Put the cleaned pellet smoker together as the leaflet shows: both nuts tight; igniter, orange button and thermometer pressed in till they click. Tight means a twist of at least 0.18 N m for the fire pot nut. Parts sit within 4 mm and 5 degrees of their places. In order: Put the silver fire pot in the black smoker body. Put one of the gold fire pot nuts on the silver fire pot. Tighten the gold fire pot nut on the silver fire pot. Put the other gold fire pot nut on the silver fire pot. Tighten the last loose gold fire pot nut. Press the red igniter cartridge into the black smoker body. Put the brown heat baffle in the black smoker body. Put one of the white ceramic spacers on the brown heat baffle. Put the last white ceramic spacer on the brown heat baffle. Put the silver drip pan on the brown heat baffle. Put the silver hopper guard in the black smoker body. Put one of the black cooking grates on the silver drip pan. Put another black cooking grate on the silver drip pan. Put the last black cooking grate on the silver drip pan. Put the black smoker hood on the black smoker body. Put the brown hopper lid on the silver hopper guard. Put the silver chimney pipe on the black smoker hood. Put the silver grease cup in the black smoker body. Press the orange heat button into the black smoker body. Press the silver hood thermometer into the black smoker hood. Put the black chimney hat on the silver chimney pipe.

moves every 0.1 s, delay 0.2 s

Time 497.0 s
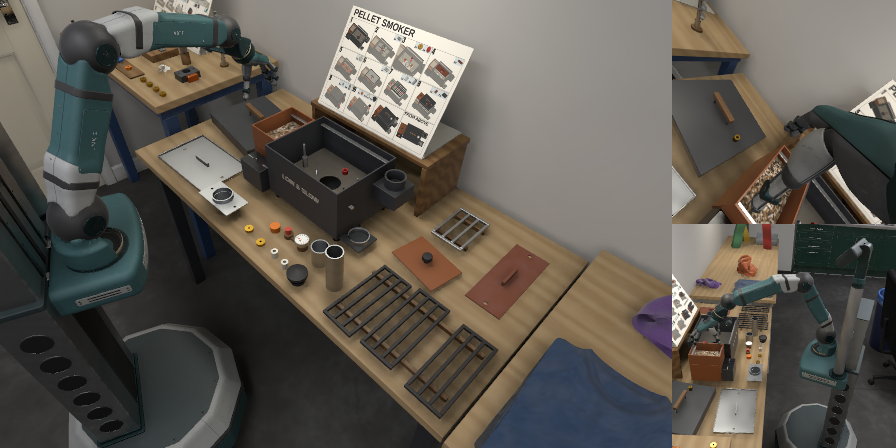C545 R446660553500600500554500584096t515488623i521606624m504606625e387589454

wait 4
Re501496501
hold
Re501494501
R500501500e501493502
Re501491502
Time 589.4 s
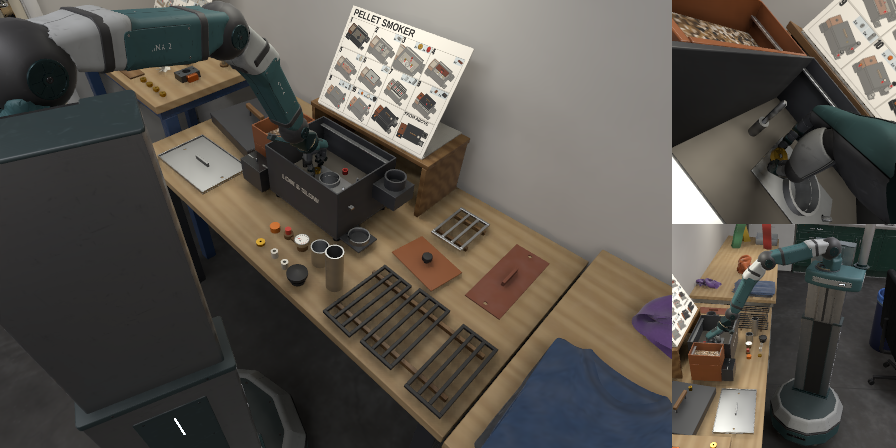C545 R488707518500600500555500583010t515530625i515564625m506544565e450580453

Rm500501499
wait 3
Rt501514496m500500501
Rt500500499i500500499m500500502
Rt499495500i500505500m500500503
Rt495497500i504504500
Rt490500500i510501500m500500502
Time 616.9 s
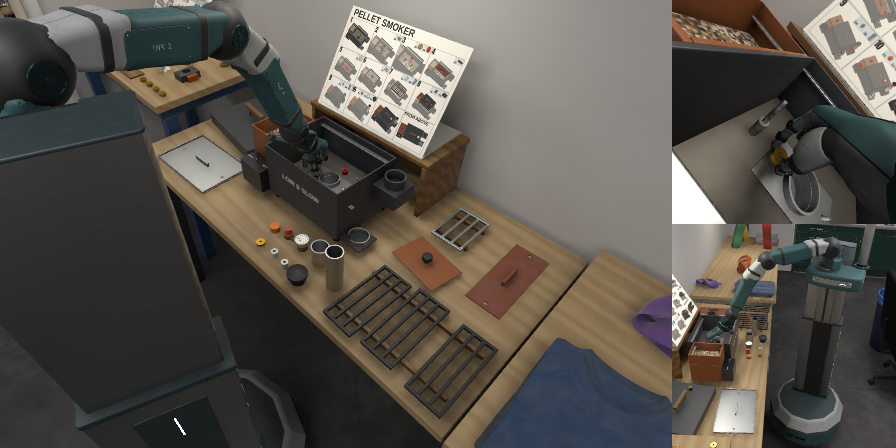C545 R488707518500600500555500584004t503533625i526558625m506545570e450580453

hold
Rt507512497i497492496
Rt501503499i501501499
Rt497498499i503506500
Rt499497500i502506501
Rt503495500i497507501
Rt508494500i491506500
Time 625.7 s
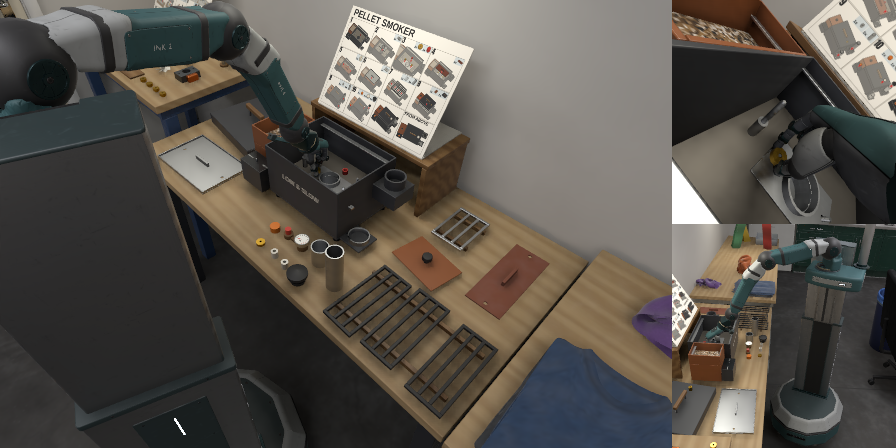C545 R488707518500600500555500584006t506532625i521561625m507544572e450580453

Rt509497500i496504500
Rt509495500i498507500
Rt506495500
Rt499498500i505503500
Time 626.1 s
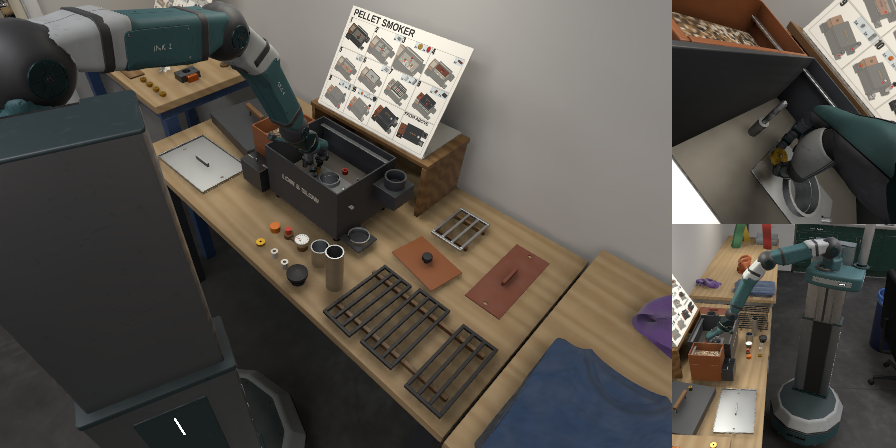C545 R488707518500600500555500584009t507530624i517563625m507544572e449580453

Rt490502500i510498500
Rt486506500i514494500
Rt488508500i511493500
Rt497510500i504491499
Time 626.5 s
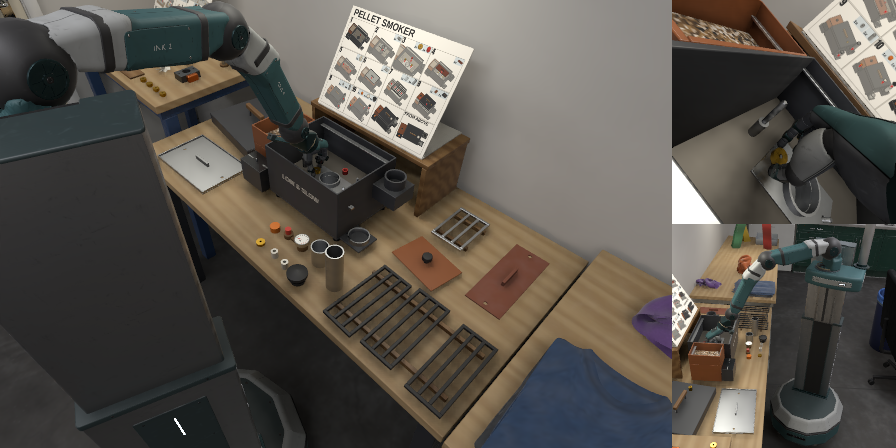C545 R488707518500600500555500584015t510526624i520568625m507544572e450580453

Rt507514499i496487497
Rt513517498i492484495
Rt515512499i493489496
hold
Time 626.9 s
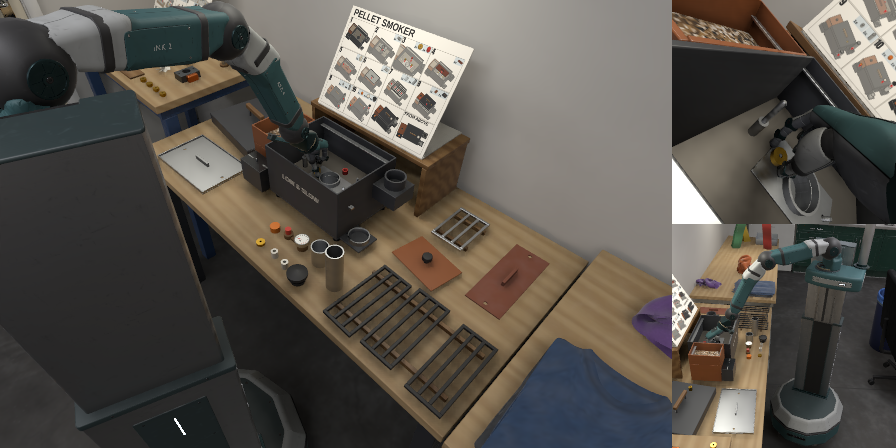C545 R488707517500600500555500583001t500535625i529557624m507544572e450580453

Rt515511498i494490496
Rt514512497
Rt515513496i494490495
Rt515515496i494489495
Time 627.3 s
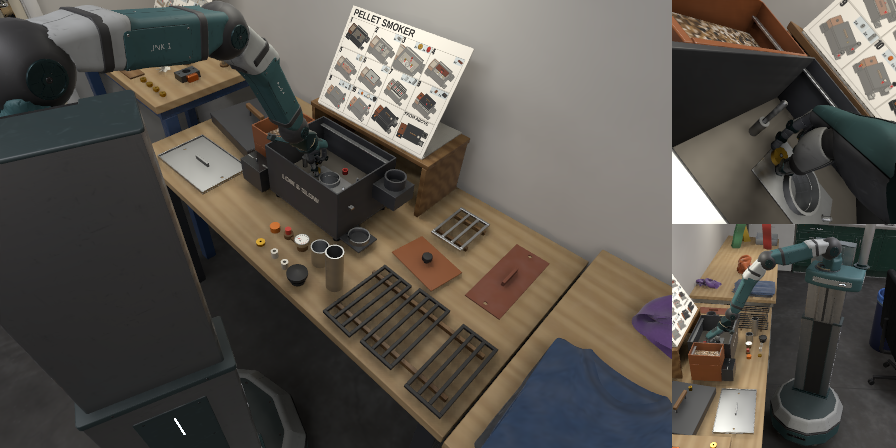C545 R488707517500600500555500584003t503533625i526558625m507544572e449580453

Rt515516495i494489495
Ri496487495
hold
Rt508499500i496503500
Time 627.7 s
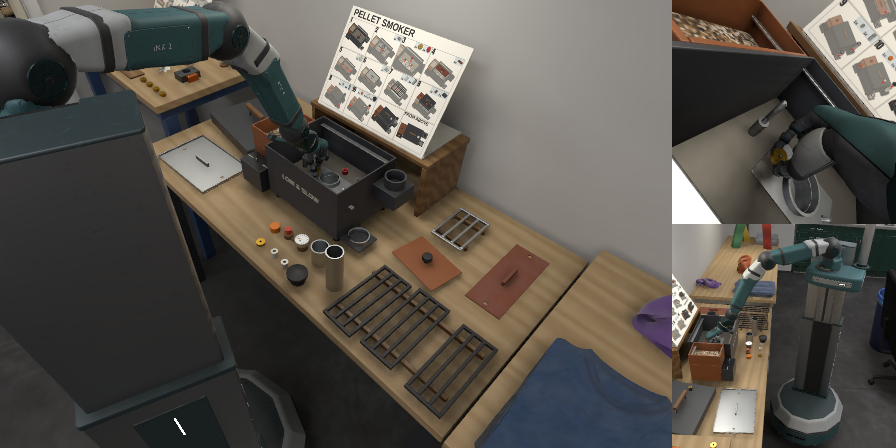C545 R488707518500600500555500584007t506531625i520561625m507544572e450580453

Rt508496500i497506500
Rt508495500i498507500
Rt502497500i503504500
Rt494501500i509500500
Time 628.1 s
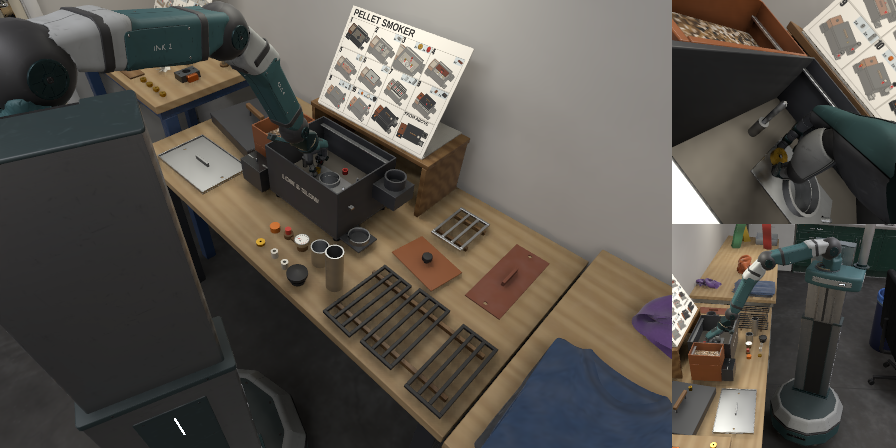C545 R488707518500600500555500584012t509528625i516565625m507544572e450580453

Rt488505500i513496500
Rt486507500i512493500
Rt492509500i506492500
Rt502512500i498489498
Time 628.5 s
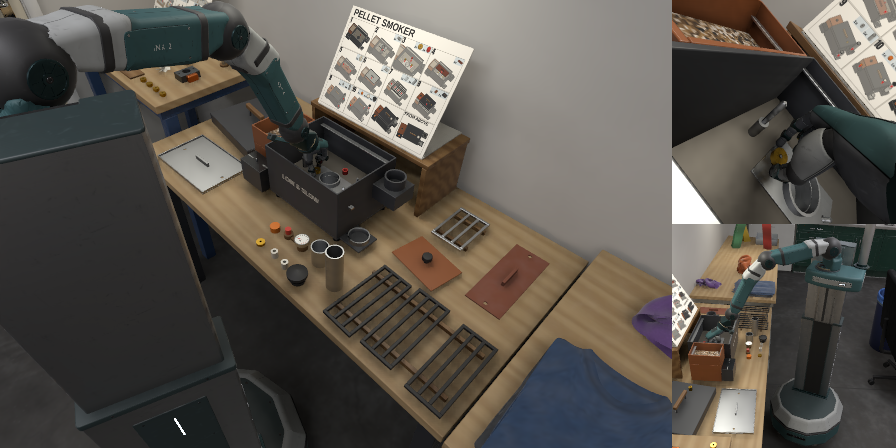C545 R488707518500600500555500583012t505528625i526566625m507544572e450580453

Rt511516498i493485495
Rt514517498i493485495
R500501501t515511499i495489497
Rt515511498i494489496
